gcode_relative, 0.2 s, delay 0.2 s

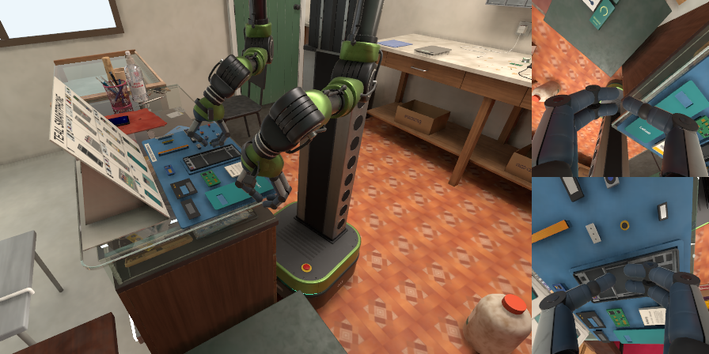R 442 -64 37, 14 0 -99, -88 46 -13, 10, tips 0 -14 130, 12 13 131, -12 13 130. L 525 276 58, 0 0 -100, 40 -92 0, 4, tips 0 11 129, 12 -10 131, -12 -10 131. Base. Camera 862 657 501, -54 -60 -59, -73 69 -3

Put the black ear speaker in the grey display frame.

T1 G91 G1 X-14.7 Y-6.2 Z-13.0 A-0.6 B0.0 C0.1 S10.2
